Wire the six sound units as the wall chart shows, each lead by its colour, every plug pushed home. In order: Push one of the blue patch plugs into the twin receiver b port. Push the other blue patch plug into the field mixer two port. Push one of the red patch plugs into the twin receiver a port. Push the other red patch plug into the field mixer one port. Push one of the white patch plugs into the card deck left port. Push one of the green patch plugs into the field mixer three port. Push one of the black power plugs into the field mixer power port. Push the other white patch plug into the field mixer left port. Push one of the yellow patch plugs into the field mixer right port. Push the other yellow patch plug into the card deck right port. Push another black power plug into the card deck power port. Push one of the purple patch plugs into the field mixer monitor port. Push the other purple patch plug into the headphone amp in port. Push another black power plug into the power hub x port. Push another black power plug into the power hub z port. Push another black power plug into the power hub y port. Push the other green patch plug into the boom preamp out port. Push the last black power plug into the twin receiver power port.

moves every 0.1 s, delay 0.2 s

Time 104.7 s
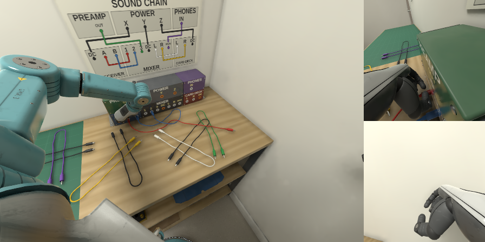C545 R615568294490558581589469533011t518529606i518565607m506544574e578610213 L434617373489586549584482551003t516467606i518442608m507455563e414540324 E528545

L508493492503498499500m500501507
L512498492507497497500
L515500492511495494500m500499503
L519500493516492491500
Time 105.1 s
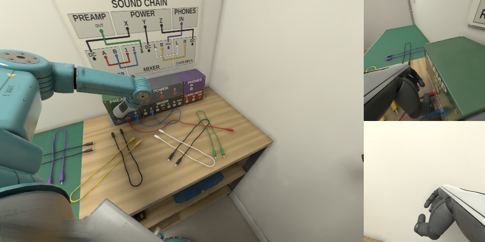C545 R615568294490558581589469533011t518529606i518565607m506544574e578610213 L436611371489584552583479552011t517472606i517435608m507457572e412537323 E528545

L522499493518490489500
L525499494518490487500
L526499495517490485500
L525500495515489484500
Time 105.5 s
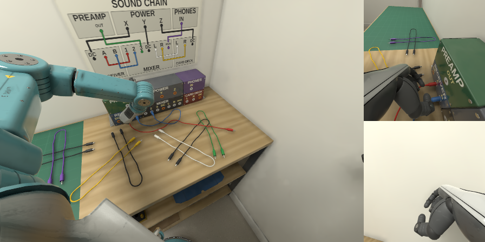C545 R615568294490558581589469533011t518529606i518565607m506544574e578610213 L445610368492571570572455553012t517472606i517434608m507456574e411538322 E528545

L525500496514488483500
L526500497512488482500
L526500497511488481500e506500503
L526499498509487481500e506500503
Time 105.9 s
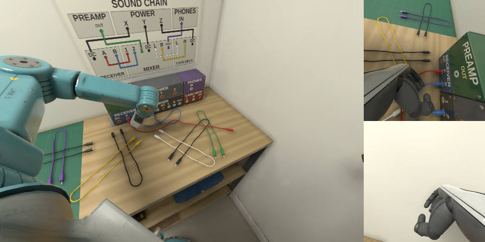C545 R615568294490558581589469533011t518529606i518565607m506544574e578610213 L456610367495555583549429550012t517472606i517434608m507456574e412540323 E528545

L526499498508487480500
L525500498507487480500
L525500498505486480500
L525500499503486480500
